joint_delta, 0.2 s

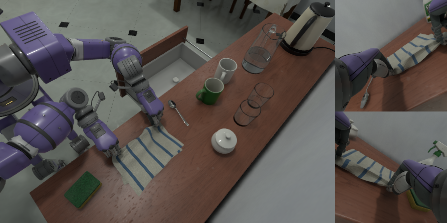R joints 130 -10 -98 102 -140 103 -67, 478 180 874, 34 1 -94, 94 -4 34, 0, tips 15 36 125, 17 50 125, 6 45 63, -10 43 55. L joints 23 60 28 132 56 -72 24, 471 352 869, 23 -3 -97, -97 3 -23, 0, tips 16 -48 124, 16 -64 125, 6 -45 63, -10 -44 56. Torso joints 280. Camera 728 101 1545, -32 41 -85, 70 71 8

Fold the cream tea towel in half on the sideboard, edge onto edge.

R529505514492505499479500t501513496i503485494m500500500r500500500 L529511501495505514507500t501490496i502511496m500500500r500500500
